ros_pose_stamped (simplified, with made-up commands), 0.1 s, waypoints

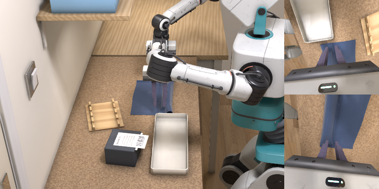R 489 -137 51, 0 0 -100, 96 27 0, 28. L 428 77 51, 1 0 -100, 96 27 1, 28. Base. Camera -98 1606 1133, 31 -78 -54, -94 -34 -4
right_pose: {position: {x: 0.4892, y: -0.1369, z: 0.0513}, orientation: {x: -0.603, y: -0.798, z: 0.001, w: 0.001}}
right_gripper: {position: 0.0284}
left_pose: {position: {x: 0.4280, y: 0.0768, z: 0.0514}, orientation: {x: 0.603, y: 0.798, z: 0.003, w: 0.002}}
left_gripper: {position: 0.0275}
base: {forward: 0.0000, left: 0.0000, turn_left: 0.000}

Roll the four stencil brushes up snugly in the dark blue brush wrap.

right_pose: {position: {x: 0.5037, y: -0.1309, z: 0.0600}, orientation: {x: -0.603, y: -0.798, z: -0.002, w: 0.003}}
right_gripper: {position: 0.0315}
left_pose: {position: {x: 0.4435, y: 0.0821, z: 0.0599}, orientation: {x: 0.599, y: 0.801, z: 0.002, w: 0.001}}
left_gripper: {position: 0.0307}
base: {forward: -0.0002, left: 0.0000, turn_left: 0.000}
